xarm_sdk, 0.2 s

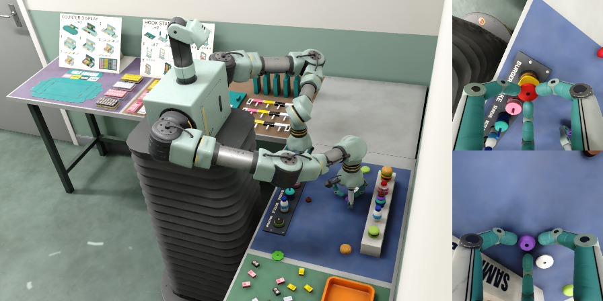R 546 88 8, 0 0 -100, -26 97 0, 38, tips 0 -27 133, 24 14 133, -23 14 133. L 341 179 53, 0 0 -100, 50 86 0, 28, tips 0 23 133, 19 -10 132, -19 -9 133. Base. Camera 732 -1162 1262, -36 70 -62, 92 37 -11
right.set_servo_cartesian([546.1, 88.5, 7.8, 179.9, -0.1, -165.1])
right.set_gripper_position(230)
right.move_thumb(0.0, -27.1, 132.8)
right.move_index(23.6, 13.7, 132.7)
right.move_middle(-23.3, 14.0, 132.9)
left.set_servo_cartesian([340.9, 179.0, 52.7, 180.0, -0.3, 149.7])
left.set_gripper_position(165)
left.move_thumb(0.0, 22.8, 132.7)
left.move_index(19.3, -10.0, 132.1)
left.move_middle(-18.5, -9.5, 132.7)
base.move(0.0, 0.0, 0.0)

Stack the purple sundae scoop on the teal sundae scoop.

right.set_servo_cartesian([546.0, 88.4, 3.3, 179.9, -0.1, -165.1])
right.set_gripper_position(233)
right.move_thumb(0.0, -27.7, 132.7)
right.move_index(24.5, 13.9, 132.7)
right.move_middle(-23.5, 14.0, 132.8)
left.set_servo_cartesian([341.0, 179.6, 48.4, 179.9, -0.2, 149.8])
left.set_gripper_position(76)
left.move_thumb(0.0, 9.7, 124.5)
left.move_index(3.7, 1.2, 120.1)
left.move_middle(-1.7, -0.4, 119.9)
base.move(0.1, 0.1, 0.0)
